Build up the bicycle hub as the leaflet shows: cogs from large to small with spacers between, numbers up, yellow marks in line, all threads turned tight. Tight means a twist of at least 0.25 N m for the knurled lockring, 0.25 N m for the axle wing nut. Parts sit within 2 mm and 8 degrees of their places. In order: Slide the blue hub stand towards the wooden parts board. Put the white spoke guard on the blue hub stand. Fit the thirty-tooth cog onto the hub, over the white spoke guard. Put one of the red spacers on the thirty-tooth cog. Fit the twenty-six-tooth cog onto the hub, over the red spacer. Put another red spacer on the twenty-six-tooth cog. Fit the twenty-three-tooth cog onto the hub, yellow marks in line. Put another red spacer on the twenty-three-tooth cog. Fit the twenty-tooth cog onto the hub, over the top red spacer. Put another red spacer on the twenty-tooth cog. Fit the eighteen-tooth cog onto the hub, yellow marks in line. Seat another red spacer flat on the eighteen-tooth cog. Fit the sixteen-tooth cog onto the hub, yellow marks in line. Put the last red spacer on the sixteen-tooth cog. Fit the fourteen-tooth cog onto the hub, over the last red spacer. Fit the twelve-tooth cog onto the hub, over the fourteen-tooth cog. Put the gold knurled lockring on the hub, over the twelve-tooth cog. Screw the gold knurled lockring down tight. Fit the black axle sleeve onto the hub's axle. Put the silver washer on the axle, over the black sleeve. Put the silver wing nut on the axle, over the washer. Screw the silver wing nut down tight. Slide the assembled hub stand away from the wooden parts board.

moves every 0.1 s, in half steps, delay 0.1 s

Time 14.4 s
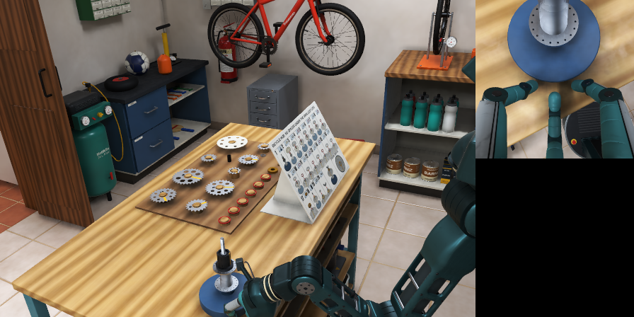C527 R494712449475590536597522512043t500460652i535520653m507496637e576706432

R494500511
R492500512
R491500517
R485500522
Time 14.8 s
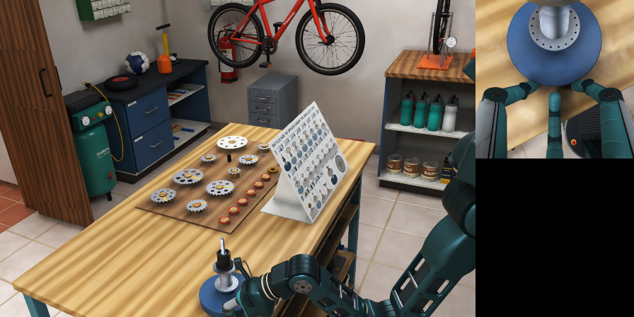C527 R493712450476590536597521512042t500460652i535520653m507496637e575706433

R479500530
R474500540501500501500
R471500545
R471500545
